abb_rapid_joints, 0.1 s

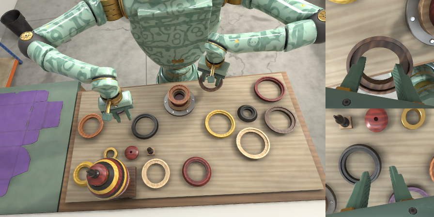R joints 107 55 -99 119 112 -96 85, 465 -232 995, 19 2 -98, 15 -99 1, 33. L joints 104 38 -106 140 112 -94 100, 308 130 948, 1 0 -100, -51 -86 -1, 47. Torso joints 315. Base. Camera 771 -21 1679, -43 -8 -90, 5 99 -11
T_ROB_R: MoveAbsJ [106.6,54.8,-99.5,119.1,112.5,-95.6,85.2], vmax, fine, tool0;
T_ROB_R: g_MoveTo 32.6;
T_ROB_L: MoveAbsJ [104.4,37.9,-105.7,139.5,112.1,-94.4,99.6], vmax, fine, tool0;
T_ROB_L: g_MoveTo 46.5;
Set_torso [315.4];
Set_base [0.0,0.0,0.0];

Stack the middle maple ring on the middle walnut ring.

T_ROB_R: MoveAbsJ [105.6,45.9,-99.6,110.4,108.3,-94.0,92.0], vmax, fine, tool0;
T_ROB_L: MoveAbsJ [109.4,33.5,-102.5,135.9,120.7,-94.8,98.3], vmax, fine, tool0;
T_ROB_L: g_MoveTo 51.0;
Set_base [-0.2,-0.1,0.0];
